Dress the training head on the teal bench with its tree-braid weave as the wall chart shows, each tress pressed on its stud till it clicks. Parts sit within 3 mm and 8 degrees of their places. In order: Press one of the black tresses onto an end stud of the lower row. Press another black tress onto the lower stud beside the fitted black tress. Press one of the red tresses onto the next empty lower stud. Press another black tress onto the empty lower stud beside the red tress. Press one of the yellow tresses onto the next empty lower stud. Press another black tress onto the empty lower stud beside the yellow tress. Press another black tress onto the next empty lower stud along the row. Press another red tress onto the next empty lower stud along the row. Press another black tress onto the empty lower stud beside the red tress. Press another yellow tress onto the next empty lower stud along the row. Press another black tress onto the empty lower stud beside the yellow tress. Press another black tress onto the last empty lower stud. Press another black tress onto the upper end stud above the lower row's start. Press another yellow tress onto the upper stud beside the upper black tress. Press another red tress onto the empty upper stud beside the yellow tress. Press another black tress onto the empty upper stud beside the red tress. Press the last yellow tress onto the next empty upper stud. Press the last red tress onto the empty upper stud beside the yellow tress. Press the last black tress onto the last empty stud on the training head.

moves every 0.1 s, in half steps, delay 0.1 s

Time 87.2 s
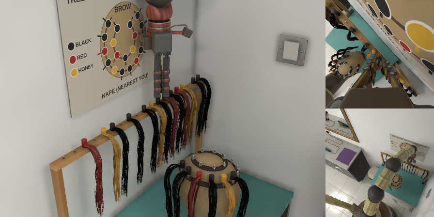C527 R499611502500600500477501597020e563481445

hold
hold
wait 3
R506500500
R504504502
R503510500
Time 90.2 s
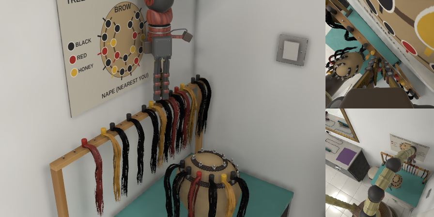C527 R499614502500600500477500597012e563483445

R540470473
R568484459500498500500
R596504455500496500500
R614516461499494498500
R626526464499492498500
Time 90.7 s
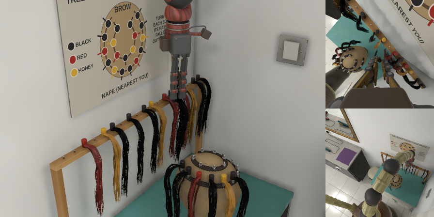C527 R514611494499600501475499597012e570472441

R627528463499492498500
R624530447499492498500
R614530429499492498500
R600530407500490497500
R582528393502490499500
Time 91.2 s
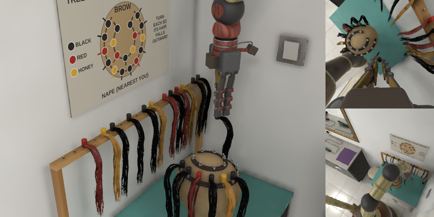C527 R544619482499600500468500595012e583464438

R559518382500492500500
R538510379499492498500
R523516387499492498500
R513532403497492500500
R498542438
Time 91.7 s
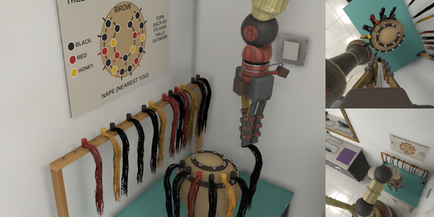C527 R556625453500600501461499592011e585459427

R483544472497498500500
R477540499
R483534505
R491520505
R498510501501498502500
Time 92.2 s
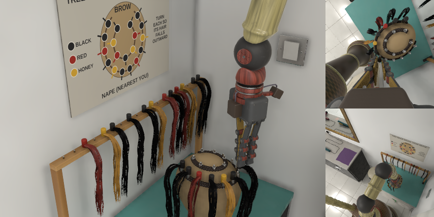C527 R552636448501600499460501592011e577467427

R503502500
R504502499
R503502500
R501502502
R501504502
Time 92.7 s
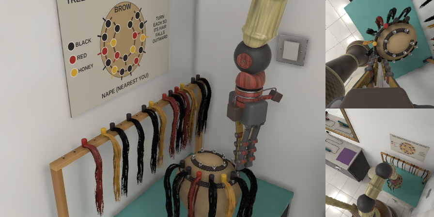C527 R552637448500600500459500591011e576469428

R503506500
R504504499
hold
R504502499
hold
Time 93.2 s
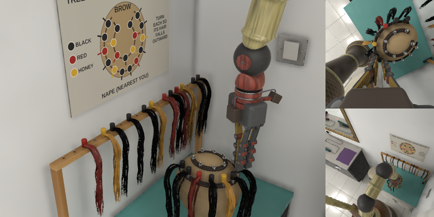C527 R551638448500600500459500591012e575470429

hold
hold
hold
hold
hold
